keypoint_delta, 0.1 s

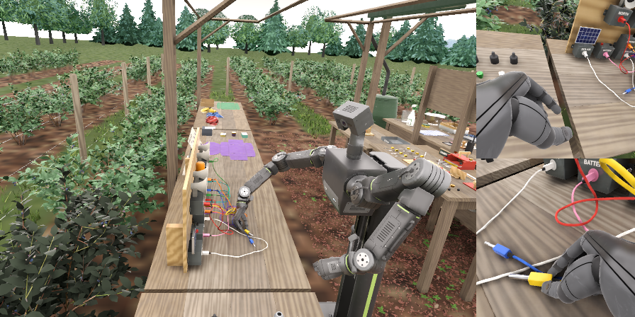R 85 925 1396, 49 73 -48, -82 20 -53, 2, tips 12 28 105, 13 48 106, 5 37 60, -8 34 54, -18 33 48. L 331 718 886, 1 66 75, 97 -18 14, 11, tips 13 -23 105, 13 -57 106, 5 -37 62, -9 -33 55, -18 -33 50. Base. Camera 1739, 2 35 94, 100 -5 0

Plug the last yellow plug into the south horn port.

R500500500496501498504499502t502523491i504479490m500500497r500500499l501501498 L500500500t500500500i500500500m500500500r500500500l500500500
